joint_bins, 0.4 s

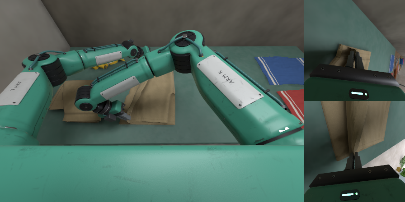R joints 88 -18 -110 88 97 -102 106, 362 119 847, 1 -54 -84, 1 -84 54, 4. L joints 76 21 -95 67 85 -28 55, 795 4 842, 47 -57 -68, 0 -77 64, 6. Torso joints 610. Base. Head 0 58. Camera 122 1 1388, 53 0 -85, 0 -100 0

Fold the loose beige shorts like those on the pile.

128 126 129 125 128 127 127 76 128 130 130 128 131 127 124 78 128 128 128 128 128 128
